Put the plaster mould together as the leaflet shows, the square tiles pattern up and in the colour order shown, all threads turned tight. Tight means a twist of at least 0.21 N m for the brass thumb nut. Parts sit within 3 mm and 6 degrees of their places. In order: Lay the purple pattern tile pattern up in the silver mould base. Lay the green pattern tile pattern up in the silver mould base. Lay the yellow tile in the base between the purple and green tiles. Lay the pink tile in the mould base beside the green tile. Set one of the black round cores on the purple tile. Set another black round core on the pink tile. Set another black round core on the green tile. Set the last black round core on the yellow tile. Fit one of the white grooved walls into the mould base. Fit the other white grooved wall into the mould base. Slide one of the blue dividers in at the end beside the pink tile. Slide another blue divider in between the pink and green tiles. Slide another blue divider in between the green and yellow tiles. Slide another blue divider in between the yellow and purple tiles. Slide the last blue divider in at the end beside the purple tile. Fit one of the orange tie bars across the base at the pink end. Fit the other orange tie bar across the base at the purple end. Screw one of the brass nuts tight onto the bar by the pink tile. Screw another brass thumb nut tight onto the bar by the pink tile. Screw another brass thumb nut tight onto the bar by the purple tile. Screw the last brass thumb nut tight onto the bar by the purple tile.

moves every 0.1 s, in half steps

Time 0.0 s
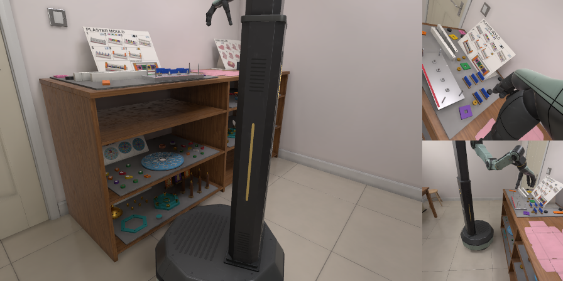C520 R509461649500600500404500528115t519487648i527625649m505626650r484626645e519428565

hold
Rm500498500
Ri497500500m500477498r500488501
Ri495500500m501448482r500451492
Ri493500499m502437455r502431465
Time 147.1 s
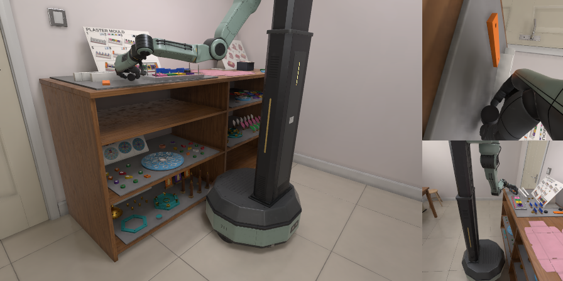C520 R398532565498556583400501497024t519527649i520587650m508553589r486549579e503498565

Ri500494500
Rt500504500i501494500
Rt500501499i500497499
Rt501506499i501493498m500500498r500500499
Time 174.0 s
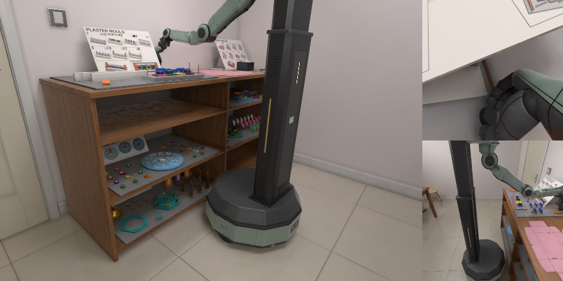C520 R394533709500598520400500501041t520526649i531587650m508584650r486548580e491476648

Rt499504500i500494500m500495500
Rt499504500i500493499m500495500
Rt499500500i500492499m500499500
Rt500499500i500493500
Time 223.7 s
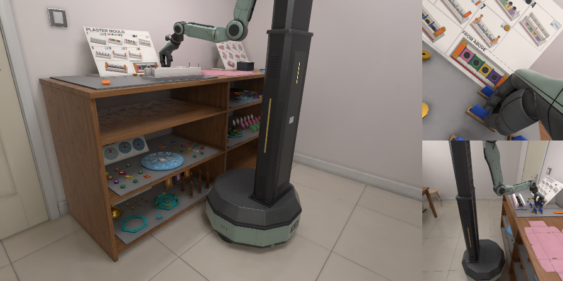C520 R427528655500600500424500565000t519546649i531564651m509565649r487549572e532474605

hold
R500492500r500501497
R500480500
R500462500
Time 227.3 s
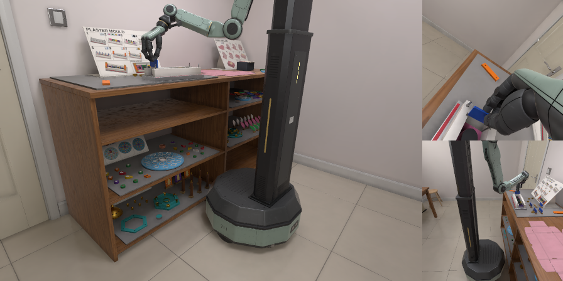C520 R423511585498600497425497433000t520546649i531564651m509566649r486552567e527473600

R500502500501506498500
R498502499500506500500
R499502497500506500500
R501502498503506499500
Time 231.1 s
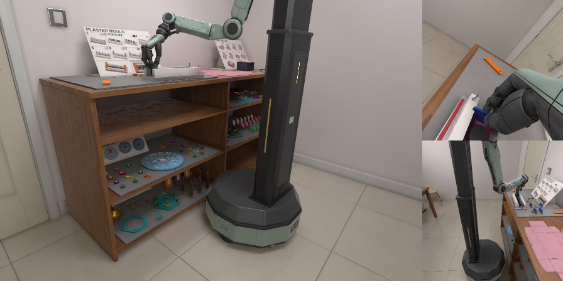C520 R423521585502600495423498436000t519546649i531564651m508566650r486552567e526473600

R500516500
R500510500
hold
hold
Rt500506498i499498499m500498499
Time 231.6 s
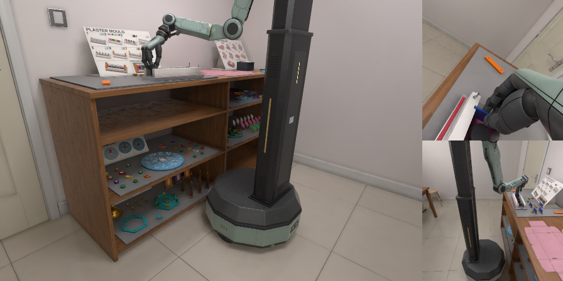C520 R423522585501600495423498436000t519546649i531564651m508566650r486552567e527473600

Rt501500500i500499500m500499500
Rt500499500i500501500m500501500
hold
Rt500499500i500501500m500501500
Ri500502500m500502500
Rt500495500i500505500m500505500r500500501
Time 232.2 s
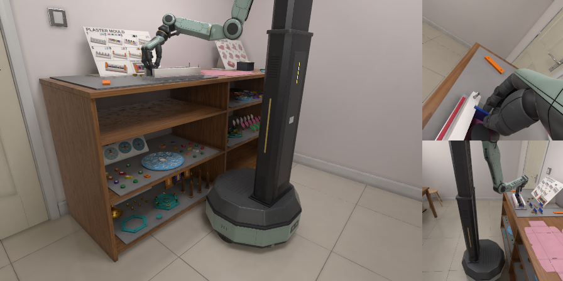C520 R423522585501600495423498436003t519544649i531565651m508568650r486552567e527473600

Rt500493499i500509500m500506500r500498505
Ri500506499m500504500r500499506
Rm500501500r500499506
Rt500498500r500499506
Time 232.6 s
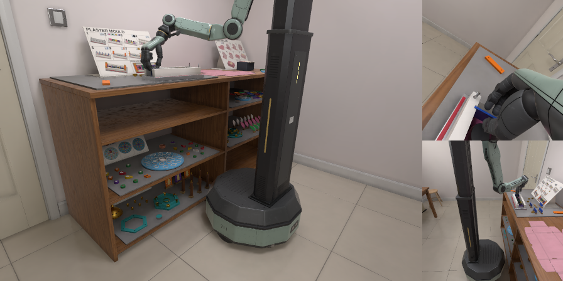C520 R423523585501600495423498436016t519538648i531572650m508573650r486551573e527473600

R500500500r500498505
Rt500501500r500498504
hold
R500492500t500502500
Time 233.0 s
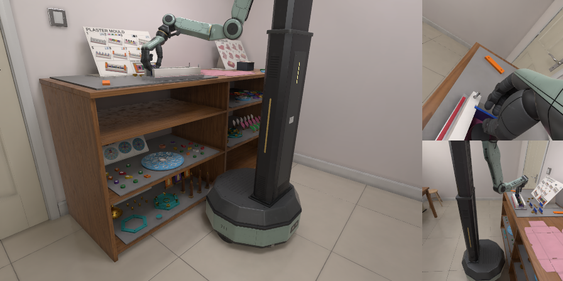C520 R423523585501600495423498436016t519538648i531573650m508573650r487548579e527473600

R500482500r500500501
R498468503500502500500t500502500
R499454509500504500500
R499458525499512502500
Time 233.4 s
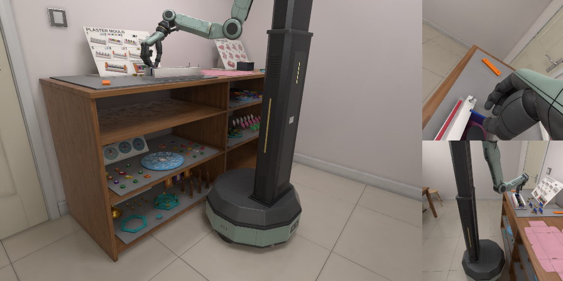C520 R423516586501600495422498437014t520540648i531573650m508573650r487548580e526473600

R497480549497524505500
R496498565497532505500
R496504570497536505500
R496506570499536506500
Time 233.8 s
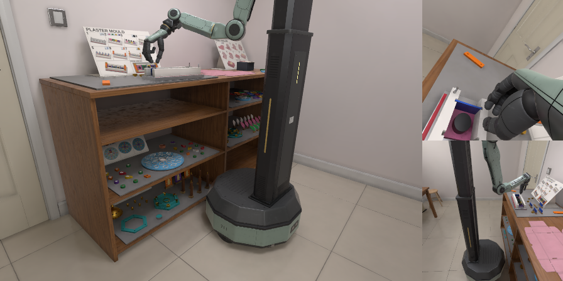C520 R422513599496600493410494456013t520540648i531573650m508573650r487548580e531474601

R496508570500536507500
R494506569499536509500
R495508567499536509500
R496508570502536508500
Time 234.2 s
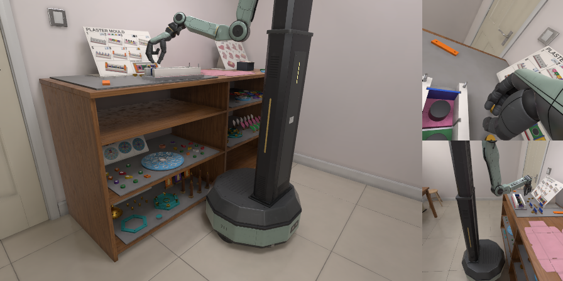C520 R420515614489599494402488482013t520540648i531573650m508573650r487548580e536476602

R496508570503536506500
R495508567503536506500
R495508567503536506500
R495508567503534506500
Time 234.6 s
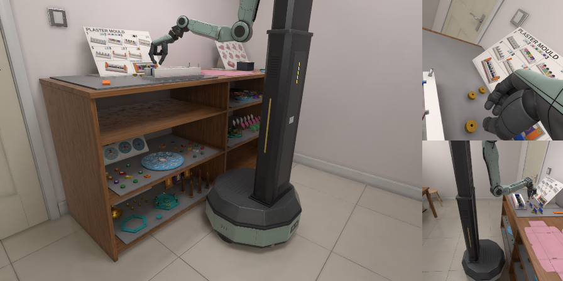C520 R419517629483599499402483509013t520540648i531573650m508573650r487548580e539476602

R494506569505536508500
R494506569505536508500
R494508566505536508500
R494508566505536508500
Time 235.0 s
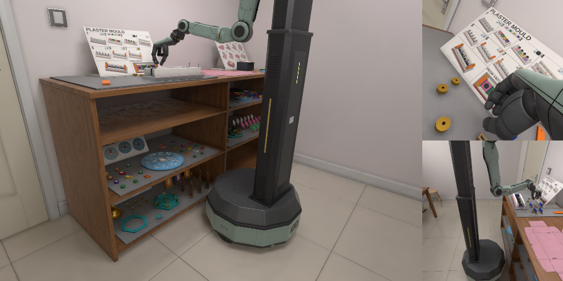C520 R418518645478597506409478535013t520540648i531573650m508573650r487548580e539476602

R494508566506536506500
R493506563507534504500
R494504554507530504500
R495504544507524504500
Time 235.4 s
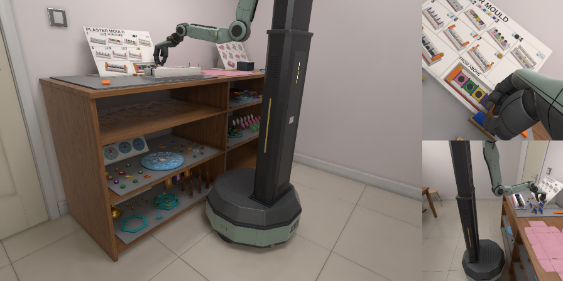C520 R417520659477596515421473556013t520540648i531573650m508573650r487548580e536475604

R496502535505518503500
R498502522503512502500
hold
hold
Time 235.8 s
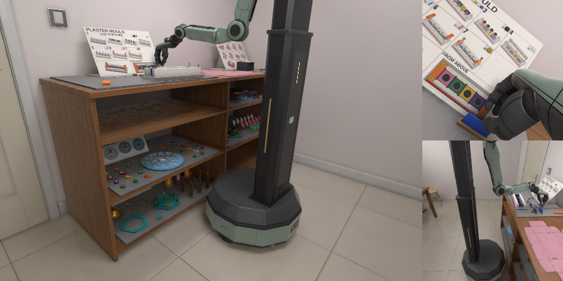C520 R416520664477596519427470562013t520540648i531573650m508573650r487548580e534475605

hold
hold
hold
R500502500
R500504500
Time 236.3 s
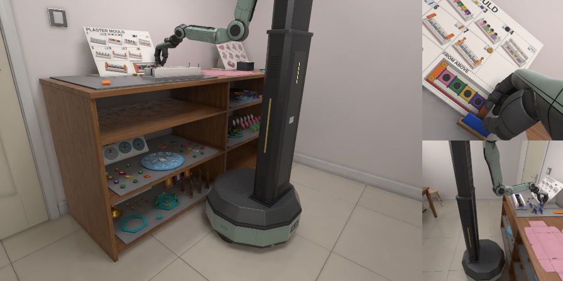C520 R416520664477595519427470562013t520540648i531573650m508573650r487548580e534475605

hold
hold
hold
R499510502499496497500
R498522503499490497500
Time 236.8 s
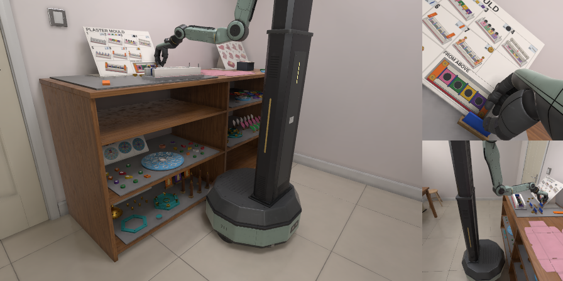C520 R416521664478596519426471561013t520540648i531573650m508573650r487548580e533475605

R499528502500492500500
R500528500
R500522500
R500516500
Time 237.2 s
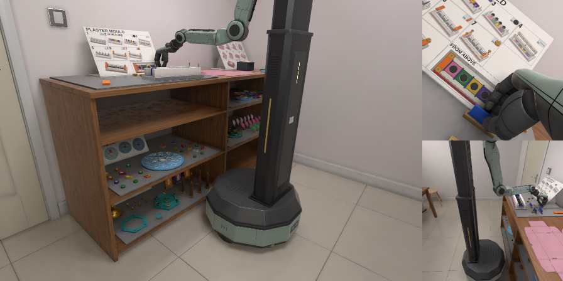C520 R416527664477596518424471558013t520540648i531573650m508573650r487548580e533475605

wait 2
R500502500
hold
Ri500499500m500499500
Rt500503500i500496500m500496500
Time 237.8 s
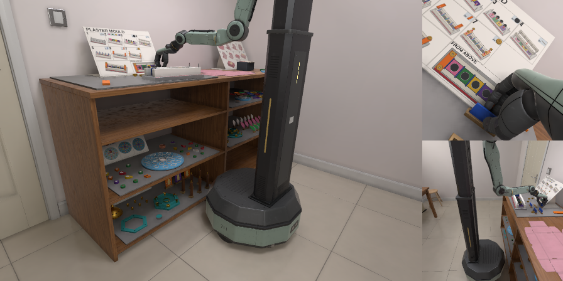C520 R416528664477596518424471558013t520540648i531572650m508572649r487548580e533475605

hold
Rt500503500i500496500m500496500
Rt500503500i500496500m500496500
Rt500503500i500496500m500496500
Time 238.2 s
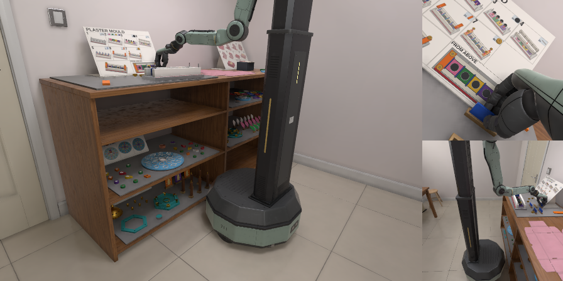C520 R416529664477596518424471558004t520544648i531567650m508567650r487548580e533475605

Rt500503500i499495500m500495500
Rt500501500i499499500m500499500
Rt500504499i499499499m500499499r500500499
Rt501509497i499497498m499498498r500500496
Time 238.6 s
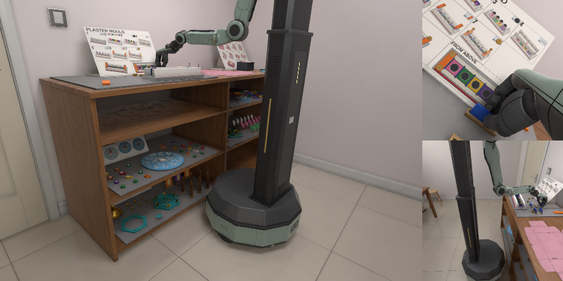C520 R416528664477596518424471558002t520544649i531566650m508565650r487548580e533475605

Rt501510496i499496498m499496497
Rt501509497m500496498r500500496
Rt501509497i499495498r500500497
Ri499496499r500500497
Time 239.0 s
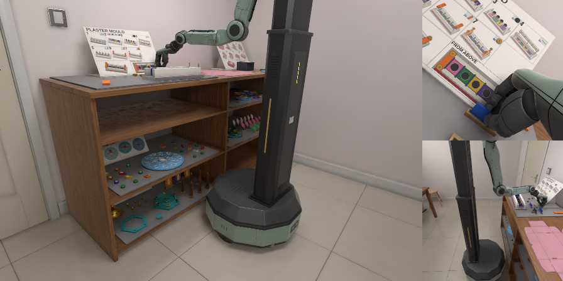C520 R416529664477596518424471558000t520546648i530565649m508564649r487548574e533475605

Rr500501497
hold
Rr500501497
R499498502
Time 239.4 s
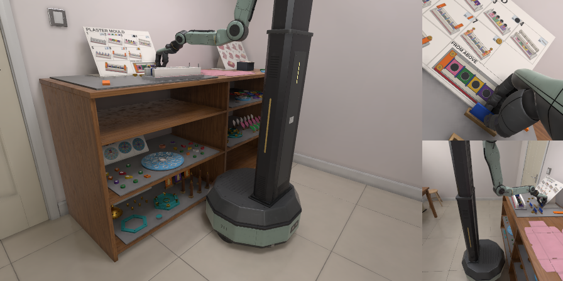C520 R416528664477596518424471558000t520546648i530565650m509564649r487549570e533475605

Rr500501497
hold
hold
R500484500m499496498r500502499
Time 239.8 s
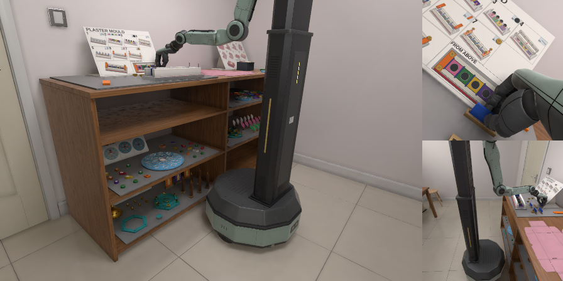C520 R416528664477596518424471559000t520546648i530565650m509564649r487550568e533475605

R500468500
R501448498500498500500
R503434490500494500500
R511438465498478496500
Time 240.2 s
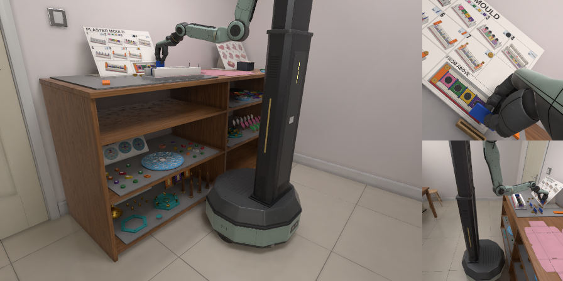C520 R417516663476596517422471555000t520546648i530565650m508564649r487552567e534475605

R519454437497460494500
R522468423495450492500
R523478418495446492500
R523486418496446491500
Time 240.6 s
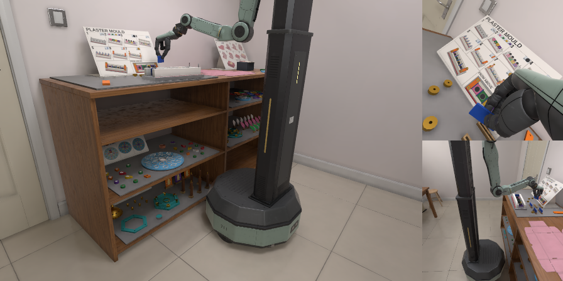C520 R422509645478597507405477523000t520546648i530565650m508564649r487552567e540476603

R523490418496446491500
R522496415496444491500
R523498414497444489500
R523500414499444490500t500509498m500496499
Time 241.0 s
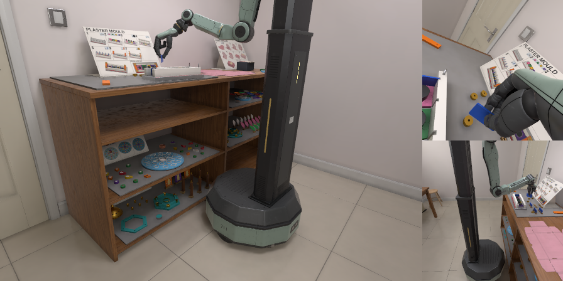C520 R427508626484599498403484482000t520546648i530565650m508564649r487552567e541476602

R523504414499444490500
R522510415501446491500
R522512415501446491500
R521512422501450491500
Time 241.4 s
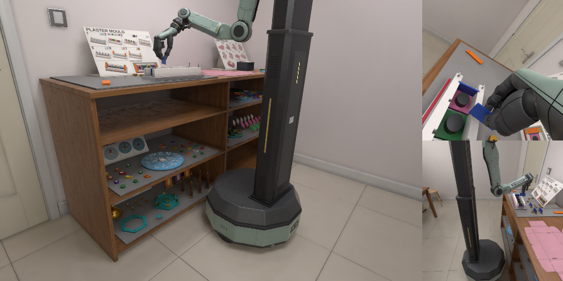C520 R432509607491600495417490444000t519546649i530565650m508564650r487552567e538476602

R516512433501458494500
R513512447501468494500
R511510462500476496500
R505506480499486497500
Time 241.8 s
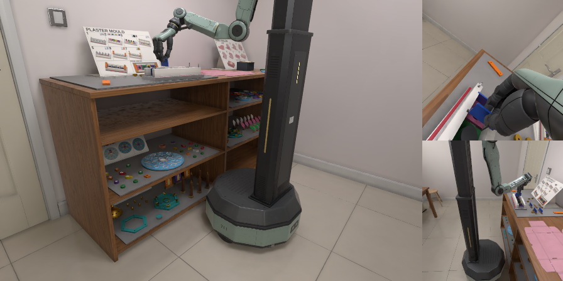C520 R435512597496600496432494427000t519546649i530565650m508564650r487552567e535475602

R501502494
hold
hold
R500502500499502502500
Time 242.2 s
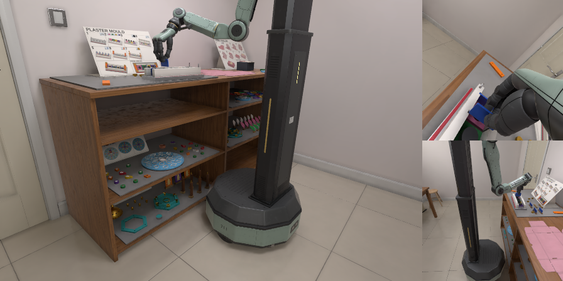C520 R435512597496600495432494427000t519546649i530565650m508564650r487552567e534475602

R500502500496502502500
R499502502495502504500
R499502502495502504500
R500504500496502502500
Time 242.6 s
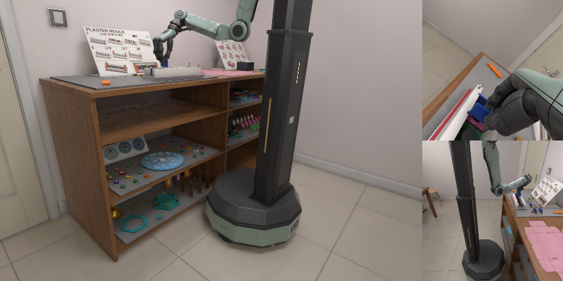C520 R434512597493599492431490428000t519546649i530565650m508564650r487552567e536475602

R500502500496502502500
R499502502497502505500
R501504503497500505500
R502508501
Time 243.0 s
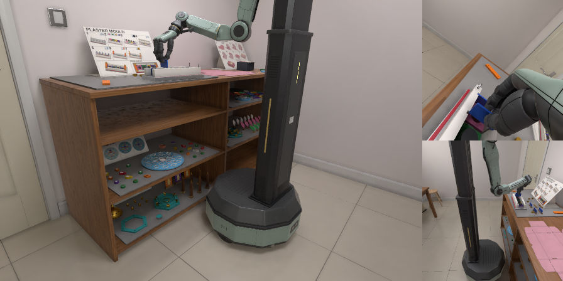C520 R434513597490599490431486429000t519546649i530565650m508564650r487552567e537476602

R500510500
R500508500
R500506500
R497508501
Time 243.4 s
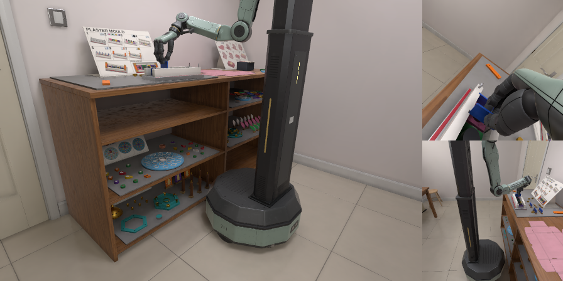C520 R434514597490599490431486429000t520546649i530565650m508564650r487552567e538476601

R497508501
hold
R498506503
hold
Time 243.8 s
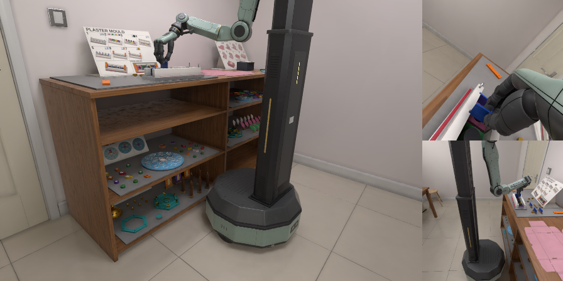C520 R435515596490599490431486429000t520546648i530565650m508564650r487552567e538476601

hold
R496504502t498508497i500496499
R496502502500502500500
R500502504500508500500
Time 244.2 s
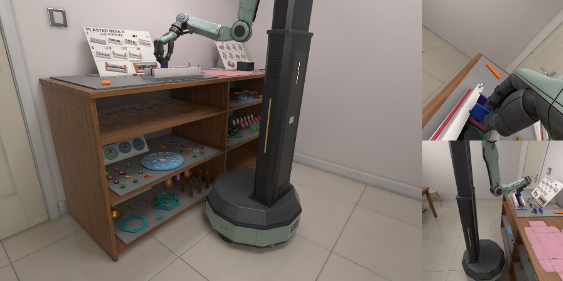C520 R435515597490599490430485430000t520546648i531565650m508564650r487552567e538476601

R501504505500512500500
R498504503
R497506501501498498500
R495506501501490498500
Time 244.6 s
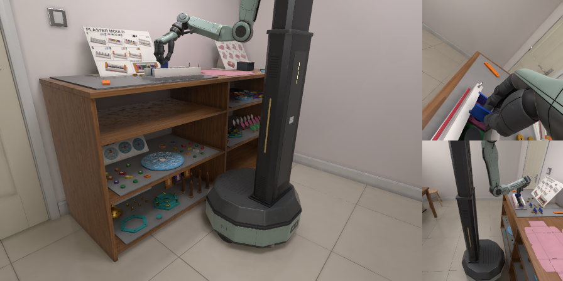C520 R435515597490599490429486431000t520546648i531565650m508565650r487552567e539476601

R495504501500486500500
R495502501500488500500
R495504501500492500500
R497504501500502500500
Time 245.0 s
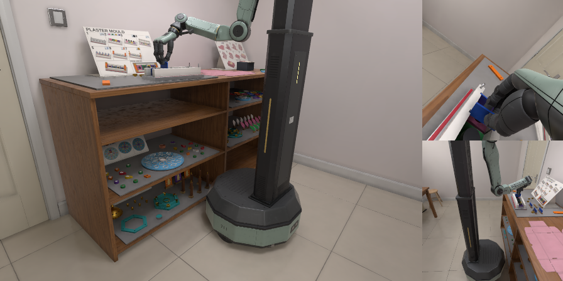C520 R434515596491599489434486426000t520546648i531566650m508564650r487552567e536476602

R500504504500510500500
R500506504500508500500
hold
R498506503
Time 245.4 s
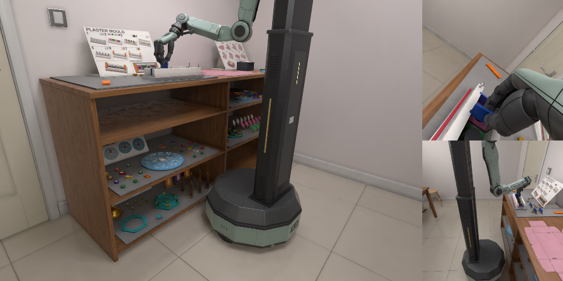C520 R435515596490599489431485429000t520547648i531566650m508565650r487552567e538476601

hold
hold
R496504502
R496502502
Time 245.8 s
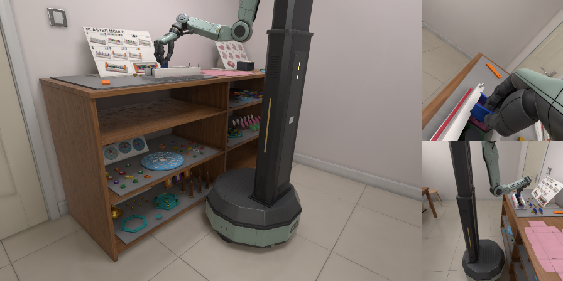C520 R435515596490599489431485429000t520547648i531566650m508565650r487552567e538476601

R496496502
R498490503
R499486502m499494497
R500484500
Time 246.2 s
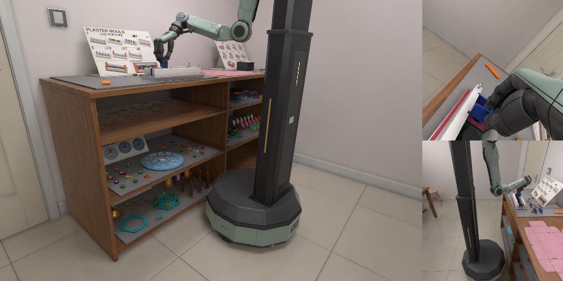C520 R434513597490599489431486430000t519546648i531565650m508565650r487552567e538476601

R500490500
hold
hold
R498500499499500497500
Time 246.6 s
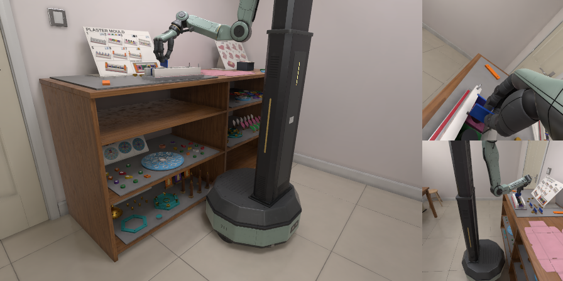C520 R434512597490599489431486430000t519546648i531565650m508565650r487552567e538476601

R498500499500500493500
R500502500500500493500
R500502500500500493500
R500500500501500494500
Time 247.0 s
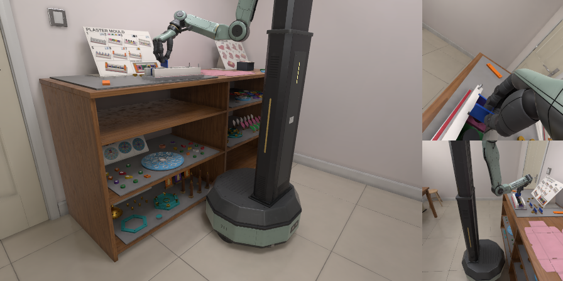C520 R434513597496599489430489430000t519546648i531565650m508565650r487552567e535475602

R499500502501500494500
R499500502499500495500
R500500500499500495500
R500502500500500493500
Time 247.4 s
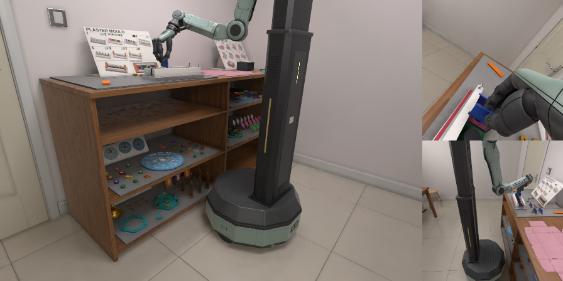C520 R435513597500599489429492430000t519546648i531565650m508565650r487552567e533475603

R500502500500500493500
R497500501500500493500
R497500501499500495500
R500504500
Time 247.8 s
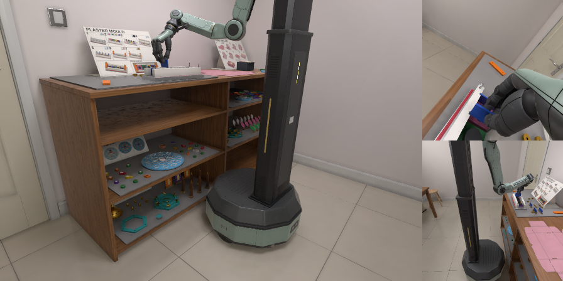C520 R434513597505599488429495430000t519546648i531565650m508565650r487552567e530474603

R502508501501500498500
R502508501
R500506500
R500508500
